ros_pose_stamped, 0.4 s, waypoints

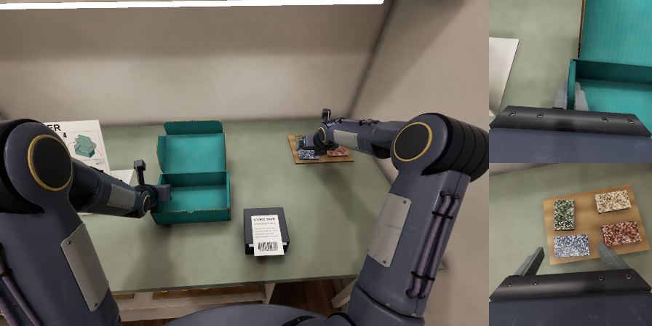R 665 -308 930, 57 -5 -82, -9 -100 0, 99. L 524 243 906, 71 0 -70, 0 -100 0, 9. Base. Head -4 46. Camera 53 -5 1505, 69 -5 -72, -7 -100 0
right_pose: {position: {x: 0.6649, y: -0.3081, z: 0.9301}, orientation: {x: 0.953, y: -0.042, z: 0.301, w: 0.013}}
right_gripper: {position: 0.0987}
left_pose: {position: {x: 0.5237, y: 0.2435, z: 0.9061}, orientation: {x: -0.923, y: 0.003, z: -0.384, w: 0.001}}
left_gripper: {position: 0.0093}
base: {forward: 0.0000, left: 0.0000, turn_left: 0.000}
head: {pan: -0.068, tilt: 0.803}

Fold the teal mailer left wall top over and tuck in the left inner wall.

right_pose: {position: {x: 0.6651, y: -0.3079, z: 0.9297}, orientation: {x: 0.953, y: -0.043, z: 0.301, w: 0.013}}
left_pose: {position: {x: 0.5167, y: 0.2472, z: 0.9034}, orientation: {x: -0.924, y: 0.002, z: -0.383, w: 0.001}}
left_gripper: {position: 0.0243}
base: {forward: 0.0000, left: -0.0001, turn_left: 0.000}
